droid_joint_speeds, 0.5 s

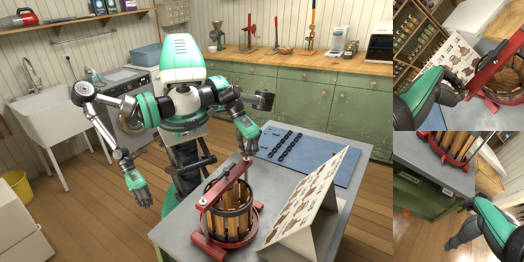R joints 32 127 -52 141 -129 12 -129, 367 -345 33, 0 -1 -100, 97 26 0, 96, tips 15 -12 123, 21 105 125, 4 106 125, -12 107 122, -28 104 102. L joints 107 21 -66 88 56 -105 66, 600 45 274, -3 1 -100, -98 -20 2, 8, tips 15 -33 124, 24 -54 126, 6 -58 126, -10 -42 56, -22 -41 51. Torso joints 156. Base. Camera 1212 -365 808, -81 30 -50, 40 91 -10

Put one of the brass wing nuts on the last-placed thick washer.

[0.00, 0.00, 0.00, 0.00, 0.00, 0.00, 0.00, 0.00, 0.000, 0.000, 0.000, 0.000, 0.000, 0.000, 0.000, 0.000, 0.000, 0.000, 0.000, 0.000, 0.000, 0.000, 0.000, -0.02, 0.01, 0.00, 0.01, -0.01, 0.01, 0.00, 1.00, 0.000, 0.000, 0.000, 0.000, 0.000, 0.000, 0.000, 0.000, 0.000, 0.000, 0.000, 0.000, 0.000, 0.000, 0.000, 0.000, 0.000, 0.000, 0.000]
